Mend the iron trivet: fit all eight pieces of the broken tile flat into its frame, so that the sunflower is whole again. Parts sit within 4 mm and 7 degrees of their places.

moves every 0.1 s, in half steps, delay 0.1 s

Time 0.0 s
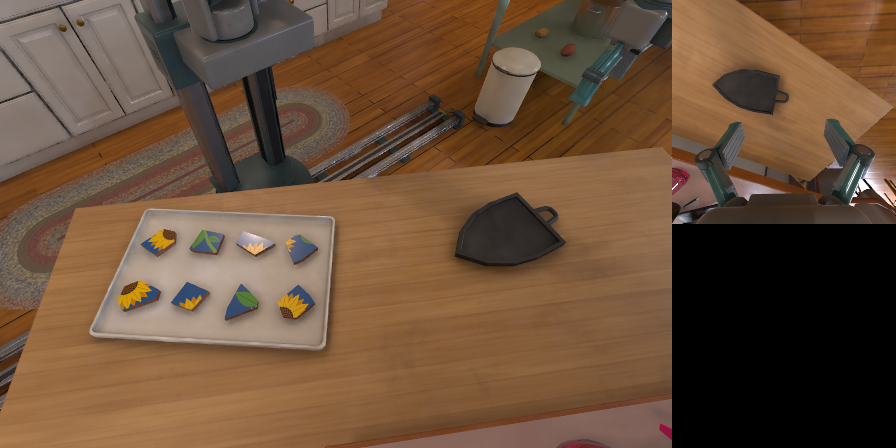C555 R603586376500600500578500562096e584536390

hold
R498500499500502500500
R492500498500504500500
R477504492500512500500
R454506485500522500500
R422512474500538500500
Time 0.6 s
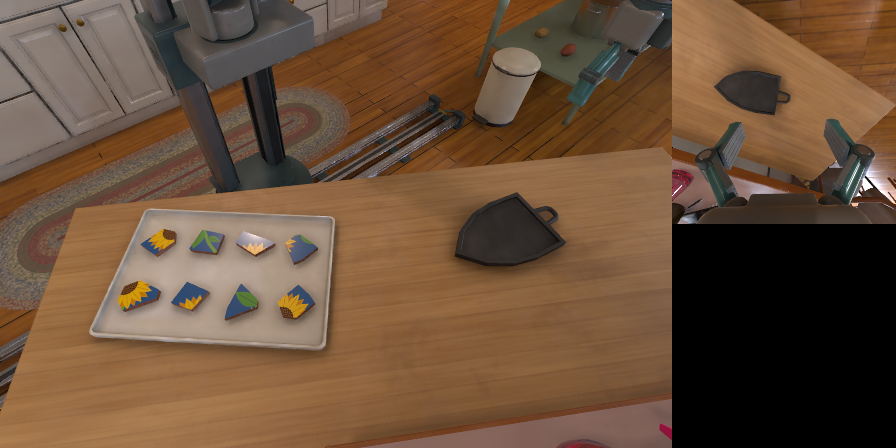C555 R602586376500600500580500560096e583536390

R391516465500554500500
R369520457500568500500
R353522453500576500500
R348522449500578500500
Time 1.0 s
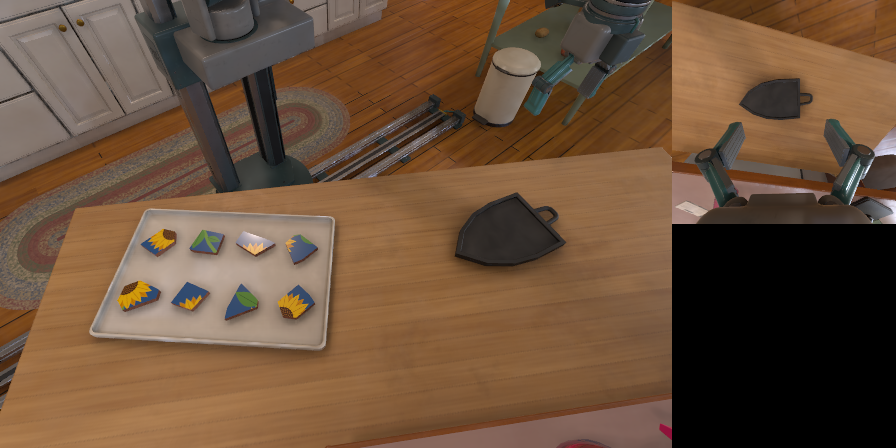C555 R582589369500600500596500528096e563539384

R344522448500580500500
R342522447500580500500
R342524449499580502500
R342524449499580502500
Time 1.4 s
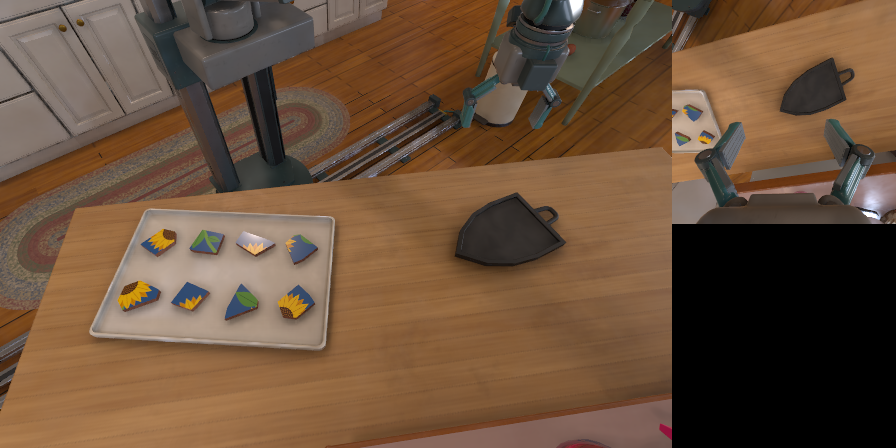C555 R557593361501600500599499484096e540543378

R344524448499580502500
R344524448500580500500
R344524448500580500500
R344524450500580500500
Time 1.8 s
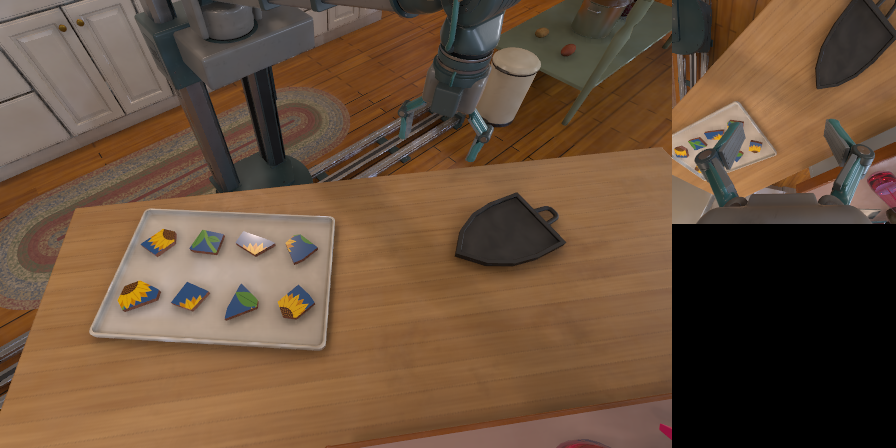C555 R535596354500600500585500448096e523546374

R344524450499580502500
R342524447499580502500
R342522447499580502500
R346522448500578500500
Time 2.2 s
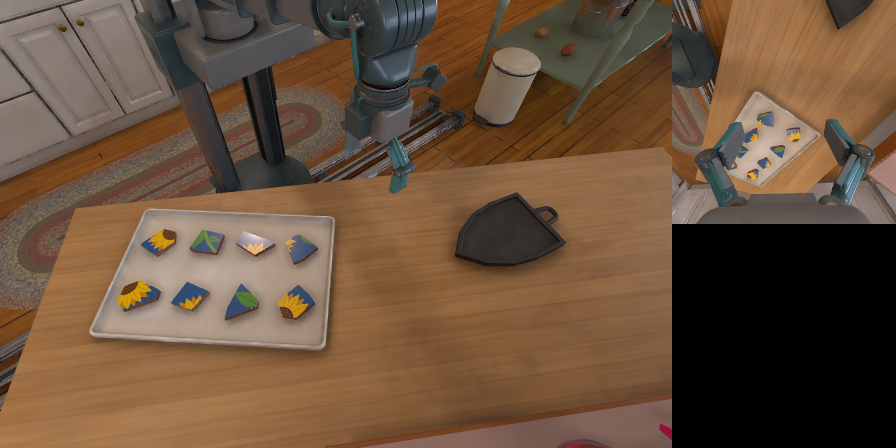C555 R510600345500600500554500416096e501549367

R350522451500576500500
R367520456500568500500
R387516464499558502500
R420510473499542502500
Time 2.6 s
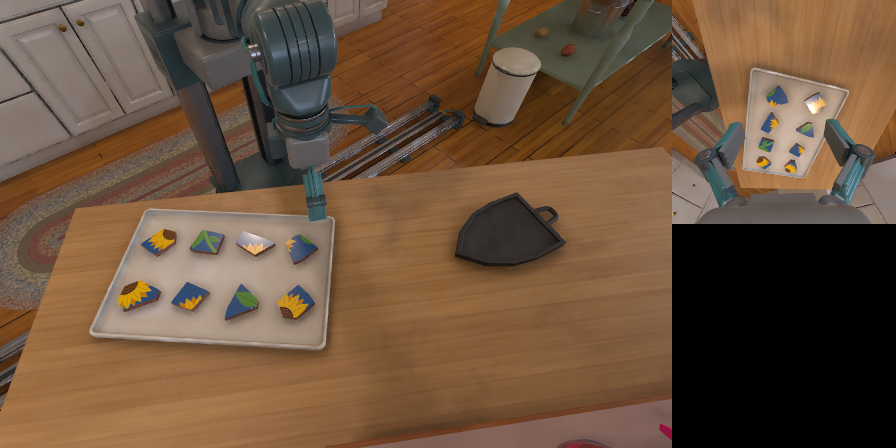C555 R487604338501600500516500401096e479552361

R450506484499526502500
R476504491
hold
hold
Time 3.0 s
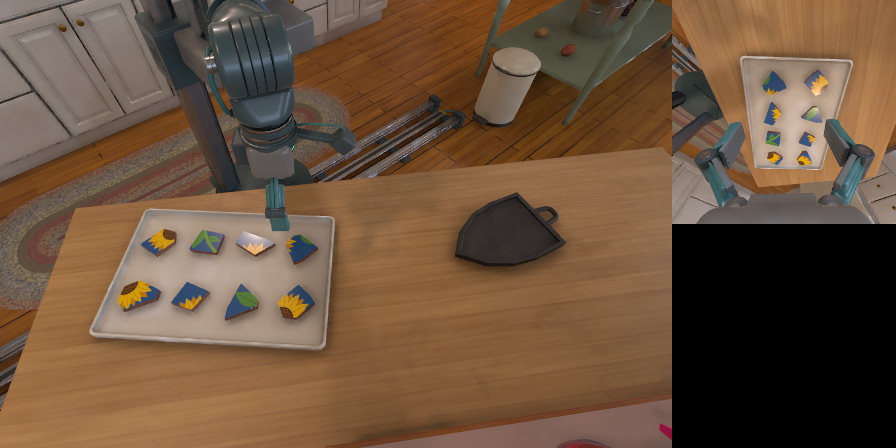C555 R478605335500600500501500400096e470554358

hold
R496502501500500500460
R489506503500496500500
R469518506500490500500
R445530510500482500500
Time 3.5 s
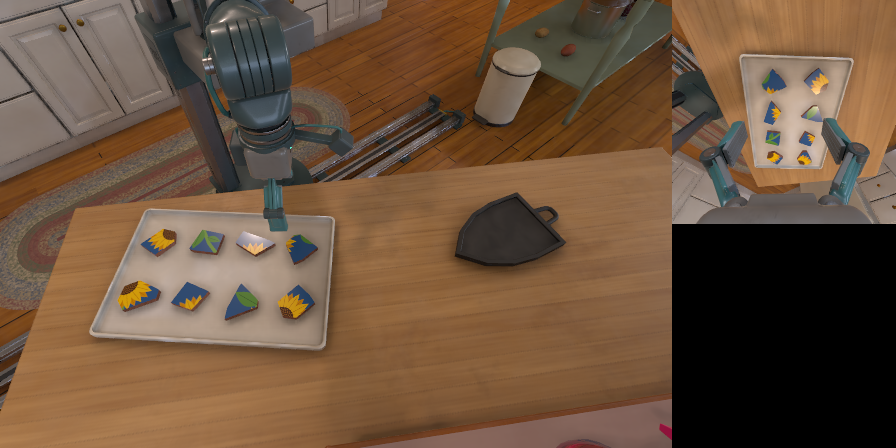C555 R477606335500600500502500400081e469554358

R413548513500474500500
R389562519500466500500
R369574521500458500500
R358580524500454500500
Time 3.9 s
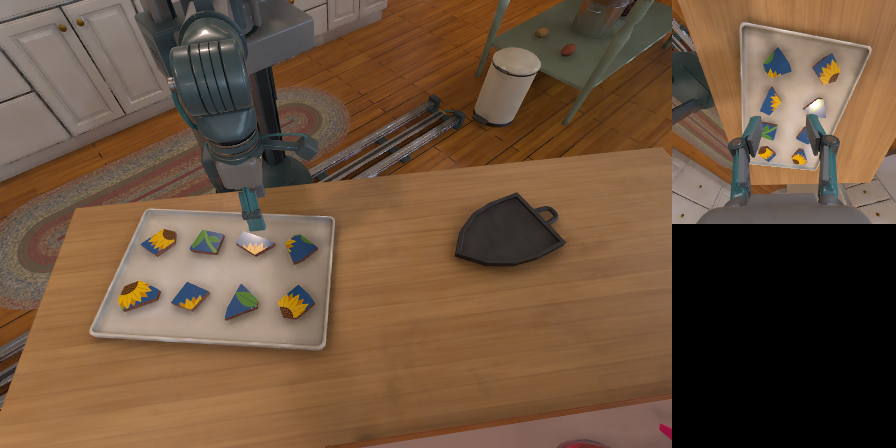C555 R461615338500600500519500402056e455562361

R354582525500452500500
R352582525499452502500
R352582525499452502500
R352582525499454502500
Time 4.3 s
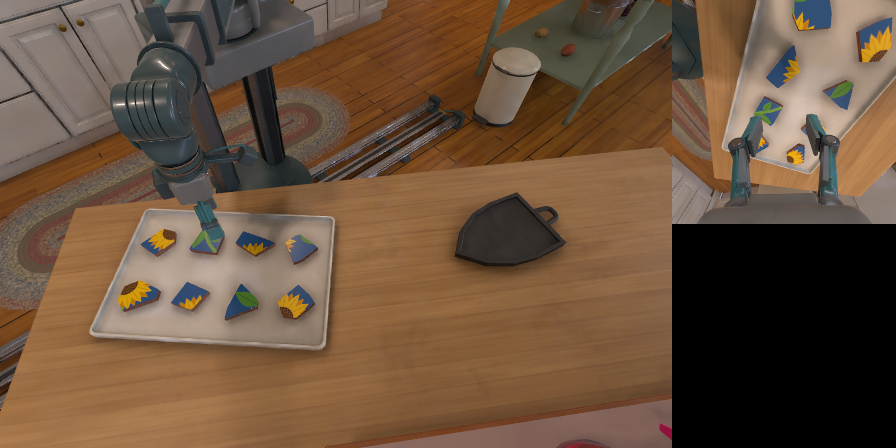C555 R437628341500600500544500410056e435574366

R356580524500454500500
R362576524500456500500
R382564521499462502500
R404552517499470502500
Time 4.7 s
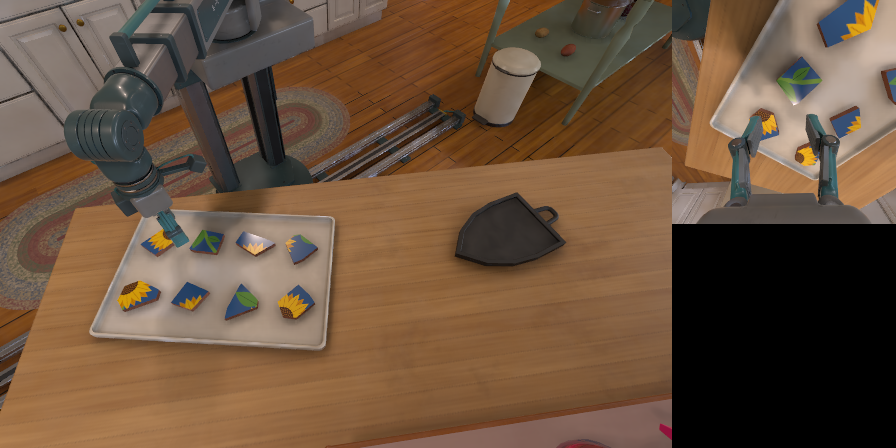C555 R415640345501600500565499424056e416584370

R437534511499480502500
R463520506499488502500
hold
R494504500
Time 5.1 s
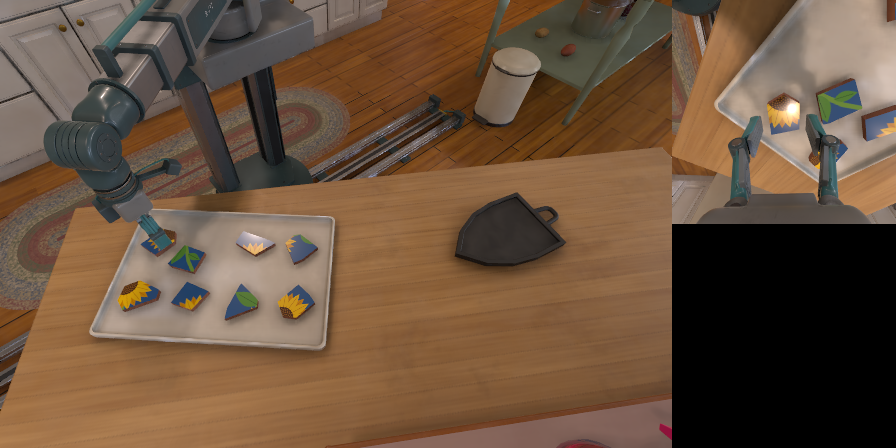C555 R407645347500600500571500430056e410588371

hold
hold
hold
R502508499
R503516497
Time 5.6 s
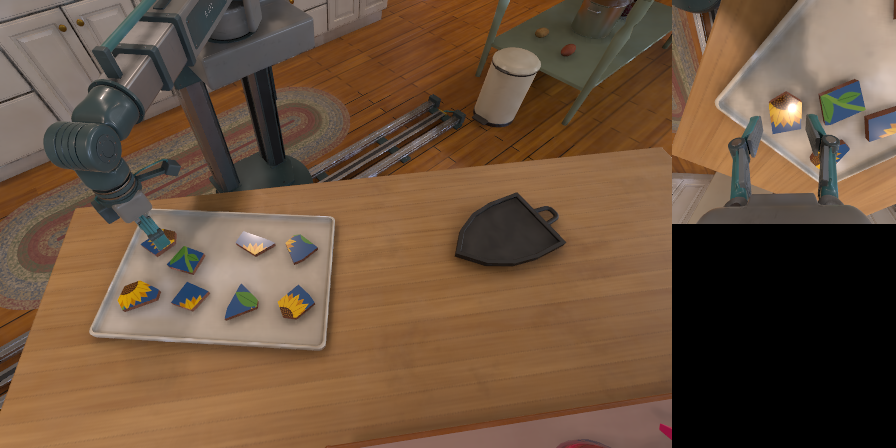C555 R407645347500600500572500430056e410588371

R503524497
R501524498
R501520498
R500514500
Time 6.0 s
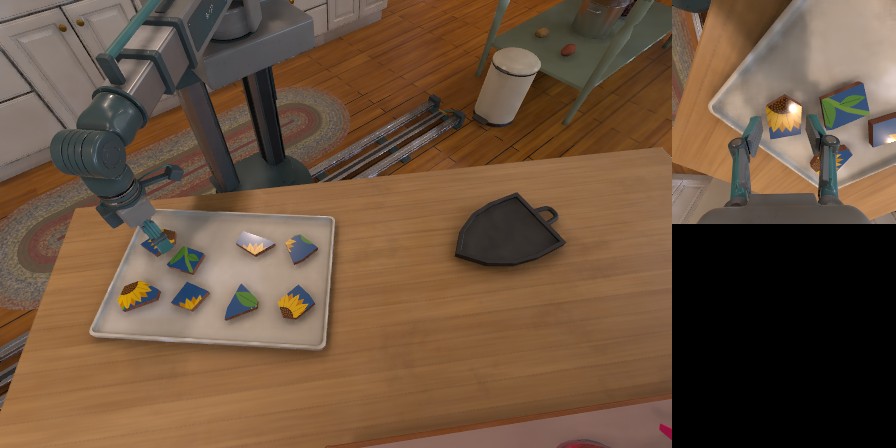C555 R407648346500600500572500430056e410591371

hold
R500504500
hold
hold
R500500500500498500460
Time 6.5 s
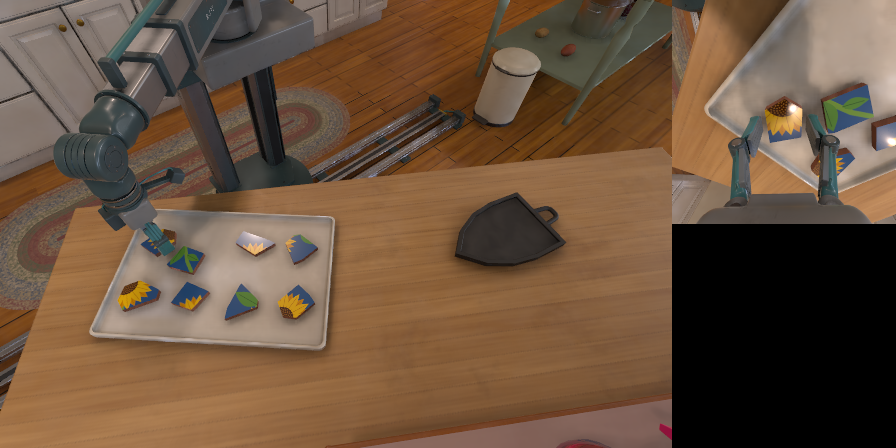C555 R407650346500600500572500430056e410592371

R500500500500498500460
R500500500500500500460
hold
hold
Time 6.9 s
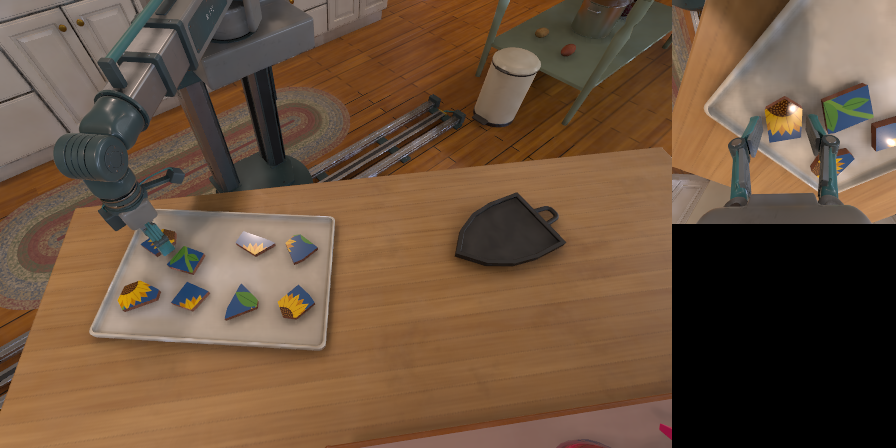C555 R407650346500600500572500430056e410592371

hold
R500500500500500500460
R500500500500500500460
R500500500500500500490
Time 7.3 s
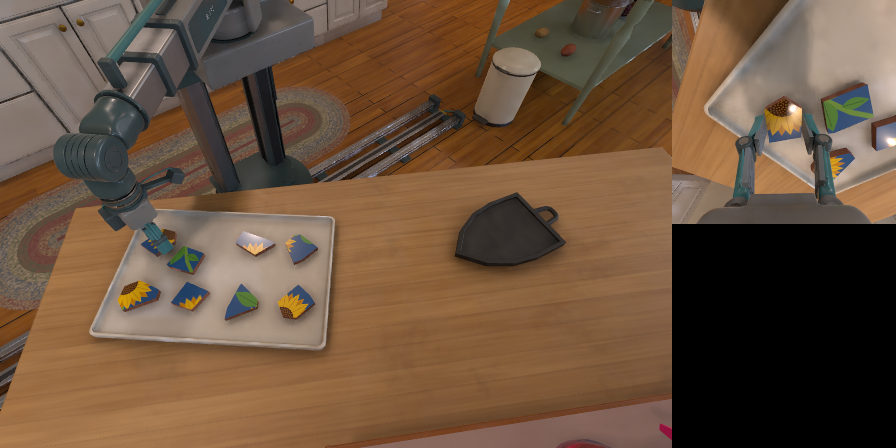C555 R407650346500600500572500430044e410592371

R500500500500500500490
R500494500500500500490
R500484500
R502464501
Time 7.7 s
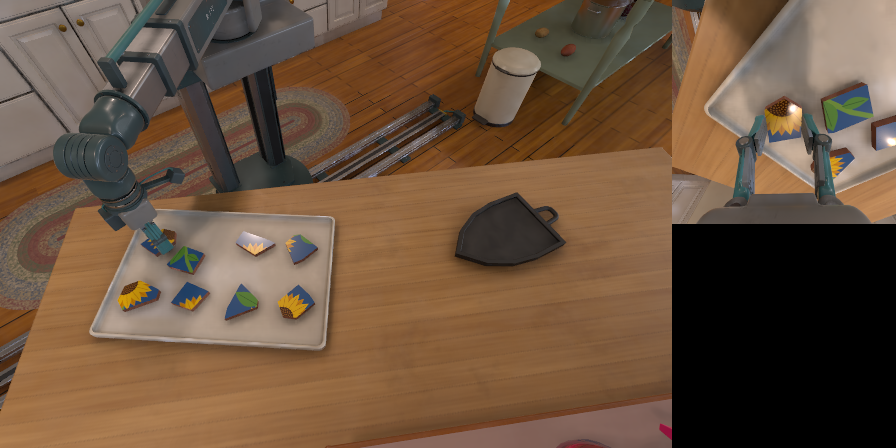C555 R407650346500600500572500430044e410592371

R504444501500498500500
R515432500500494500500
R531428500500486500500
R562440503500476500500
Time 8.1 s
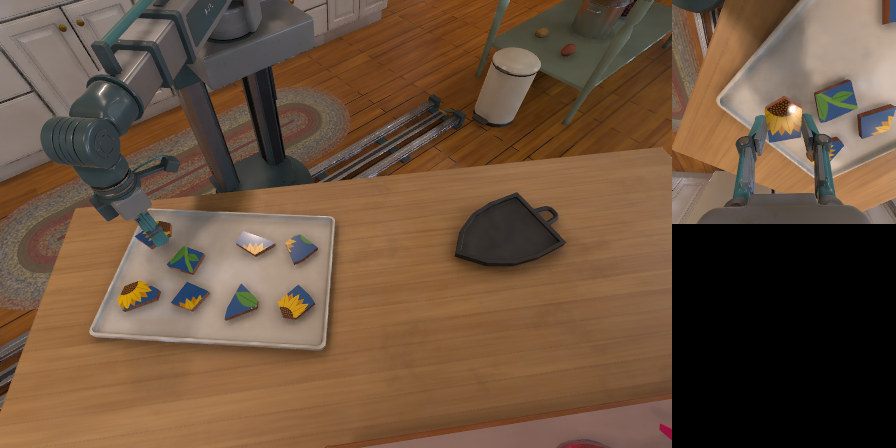C555 R409640346500600500574500432044e412584371

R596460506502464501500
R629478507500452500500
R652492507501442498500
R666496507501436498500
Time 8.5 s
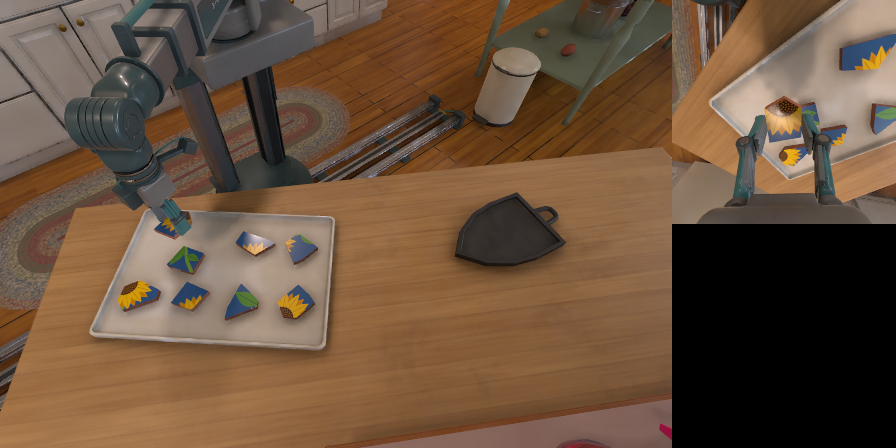C555 R427634347499600500587500451044e427579372

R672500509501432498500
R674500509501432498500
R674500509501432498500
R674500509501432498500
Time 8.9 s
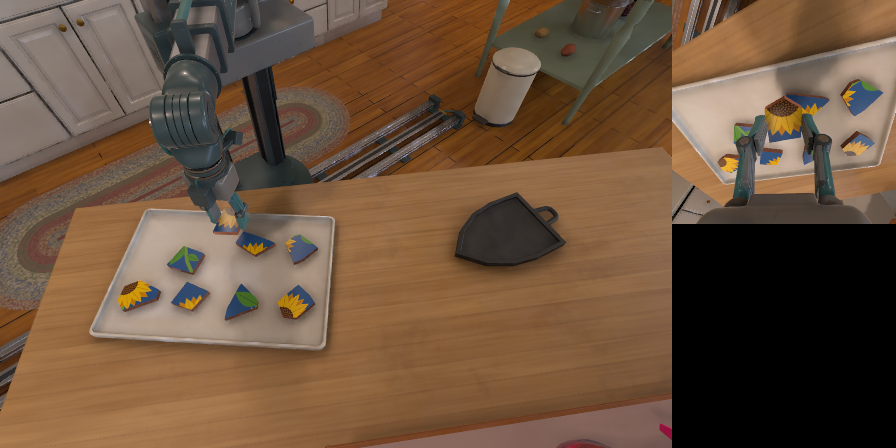C555 R454634348500600500599500487044e449579373

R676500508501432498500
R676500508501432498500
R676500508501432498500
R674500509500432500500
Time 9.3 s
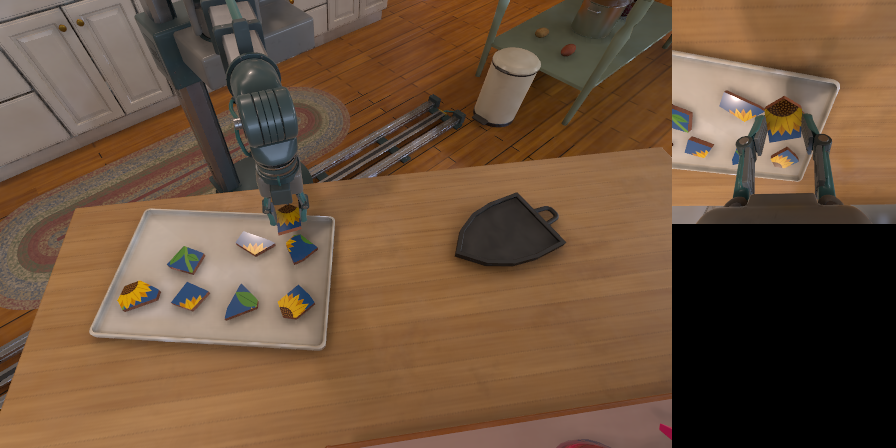C555 R482634350500600500597500524044e473579373

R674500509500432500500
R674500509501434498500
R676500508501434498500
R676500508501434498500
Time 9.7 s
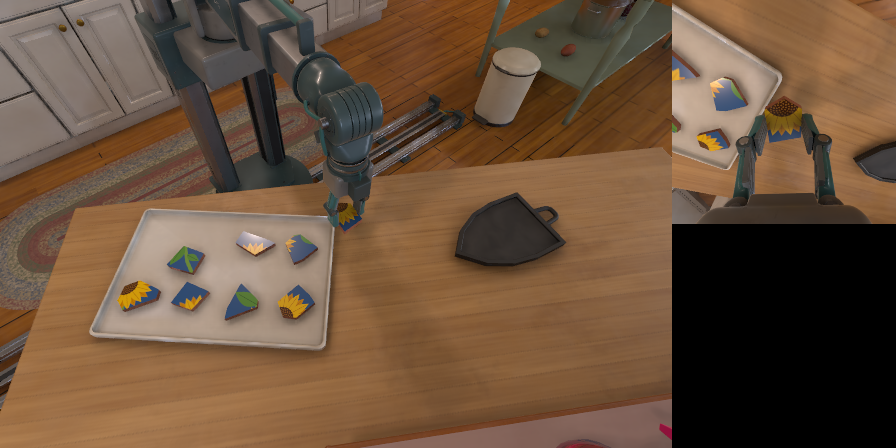C555 R506634351499600500584500554044e492579372

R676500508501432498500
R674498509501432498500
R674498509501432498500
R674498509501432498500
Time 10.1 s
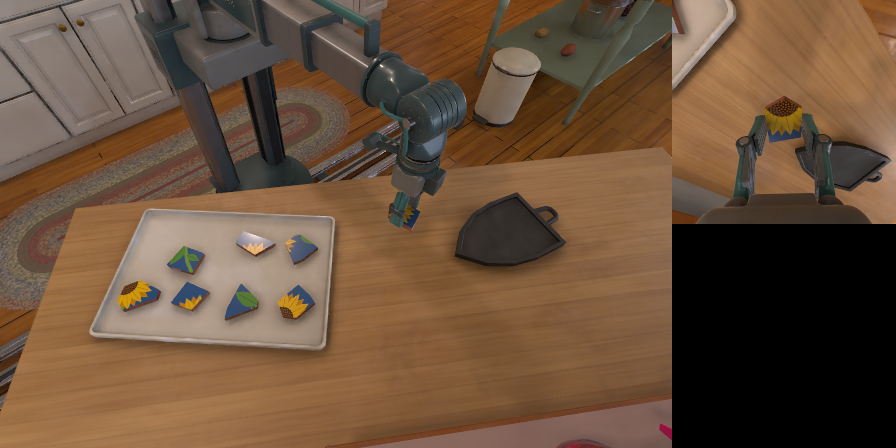C555 R538634352500600500554500584044e523579372

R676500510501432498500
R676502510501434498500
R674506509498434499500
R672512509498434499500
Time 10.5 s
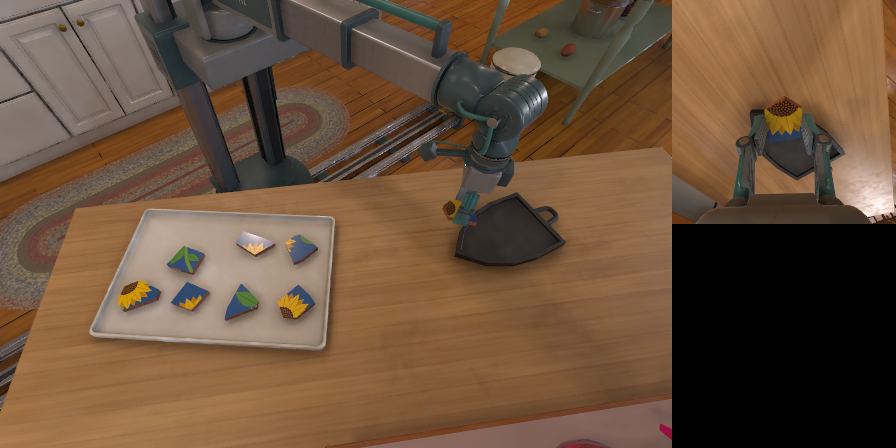C555 R563634354500600501524499597044e542579371

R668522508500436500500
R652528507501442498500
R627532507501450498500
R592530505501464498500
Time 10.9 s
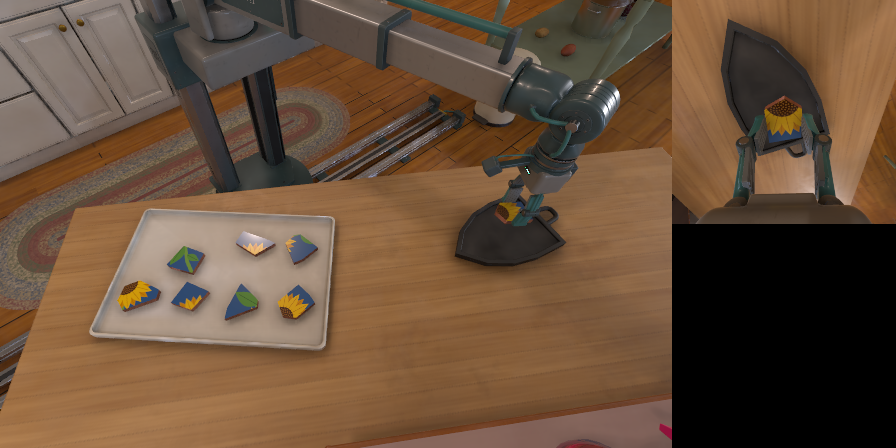C555 R589638355499600500490500599044e568581371

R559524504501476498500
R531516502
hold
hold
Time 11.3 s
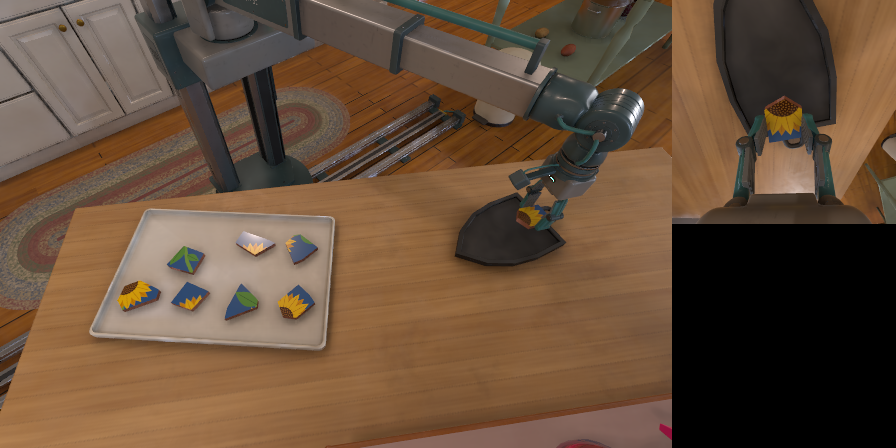C555 R598642355500600501476500597044e579585371

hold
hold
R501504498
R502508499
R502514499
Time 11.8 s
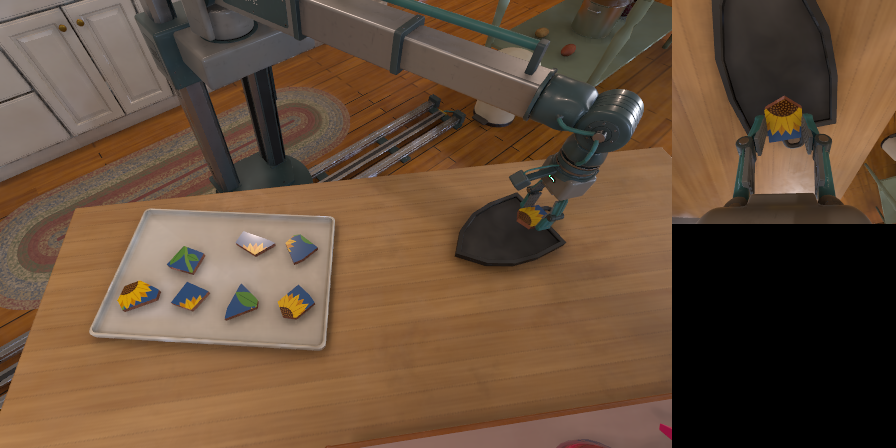C555 R599642355500600500476500597044e579586371

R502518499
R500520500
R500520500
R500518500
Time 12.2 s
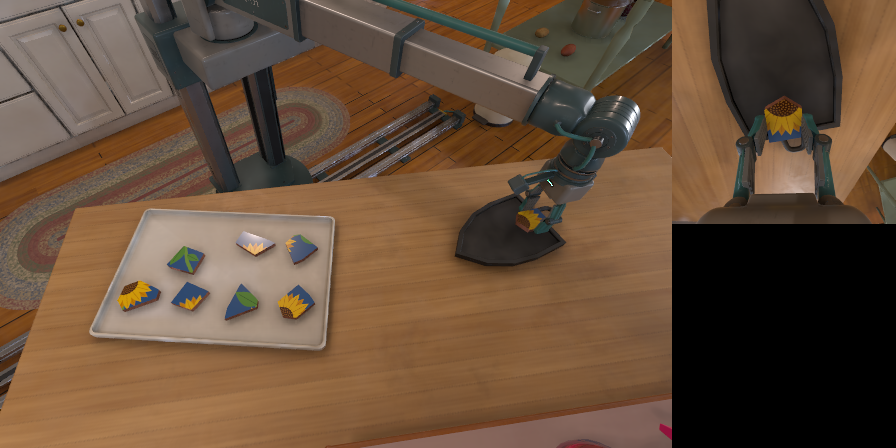C555 R599645355500600500476500597044e580588371

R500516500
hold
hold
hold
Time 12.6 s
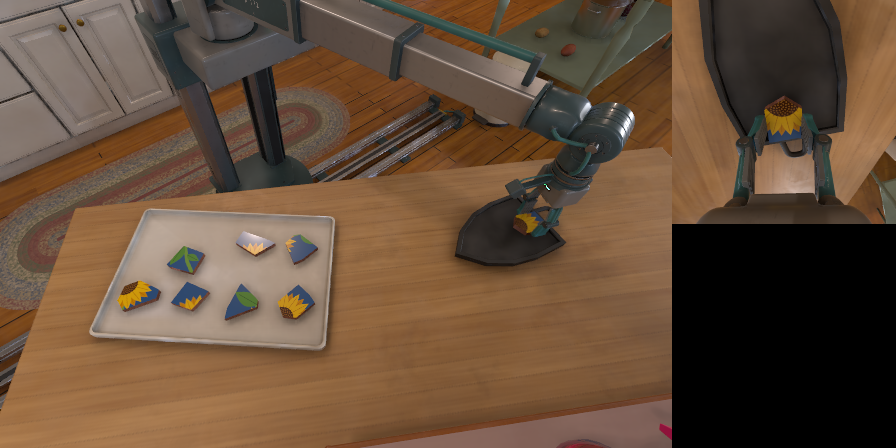C555 R599647355500600500476500597044e580590371

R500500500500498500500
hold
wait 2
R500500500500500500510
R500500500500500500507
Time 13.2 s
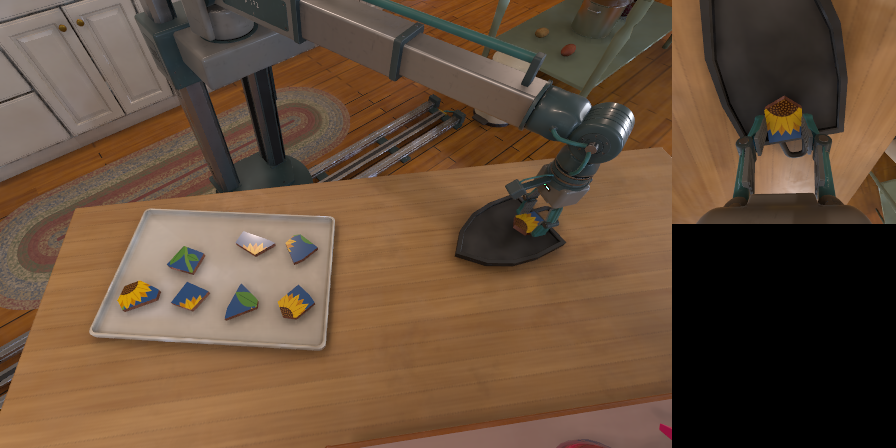C555 R599647355500600500475500597044e580590371

hold
hold
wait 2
R500490500500500500505
R498478499
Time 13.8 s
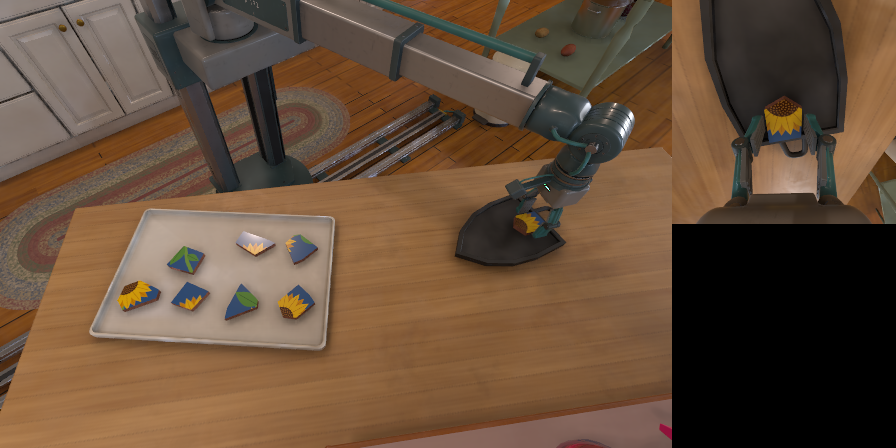C555 R599647355500600500475500597051e580590371

R492458498
R481444495500502500500
R453438489500506500500
R424442483500510500500
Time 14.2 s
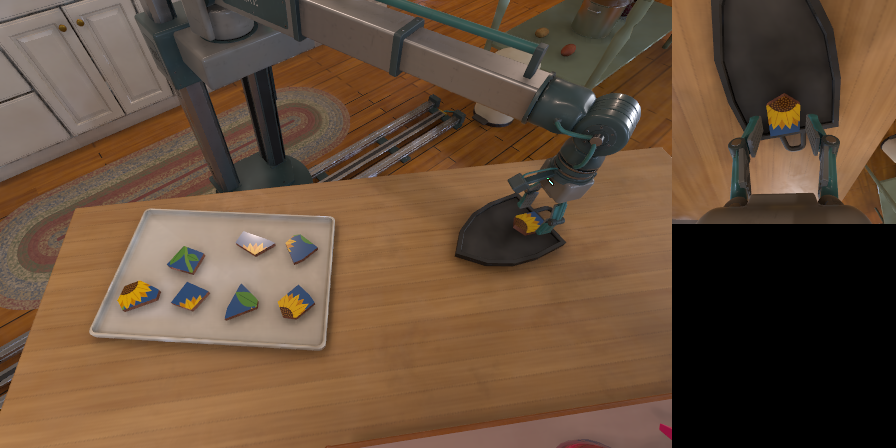C555 R598642355500600500476500597056e579586371

R387456474500514500500
R360474467500516500500
R342488462500518500500
R333494459499518502500
